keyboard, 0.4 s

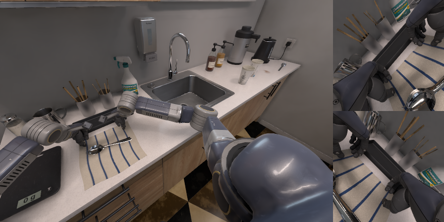R -240 497 445, -1 100 0, -73 0 68, 21, tips 15 28 124, 21 64 125, 4 65 125, -12 66 122, -28 68 109. L -386 497 348, 0 100 0, 32 0 -95, 22, tips 15 -28 124, 21 -65 125, 4 -65 125, -12 -66 122, -28 -68 109. Base. Camera 512, 0 66 75, 100 0 0

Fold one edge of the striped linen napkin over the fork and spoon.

R> f1 s1 x6 thumb 0 4 0 index 0 -3 0 middle 0 -4 0 ring 0 -5 0 little 0 -4 0 L> d1 f1 x7 thumb 0 -5 0 index 0 3 1 middle 0 4 0 ring 0 4 0 little 0 4 0
